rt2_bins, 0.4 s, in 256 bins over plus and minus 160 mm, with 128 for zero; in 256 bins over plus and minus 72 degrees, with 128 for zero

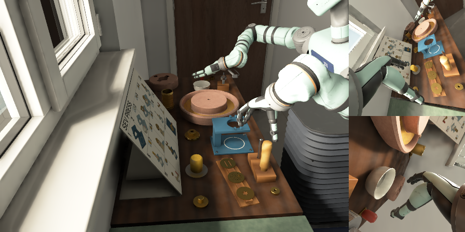R 591 -303 90, 44 -75 -50, 86 51 0, 81, tips 13 -6 103, 18 87 103, 3 93 101. L 531 454 251, 0 0 -100, -58 82 0, 81, tips 13 10 103, 18 -89 104, 3 -90 105. Base. Camera 735 1044 661, 1 -86 -52, -100 2 -5

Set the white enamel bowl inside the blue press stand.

0 128 128 120 128 128 128 0 128 128 128 128 128 128 128 128 128 128 128 128 128 128 128 0 128 128 128 128 128 128 128 128 128 128 128 128
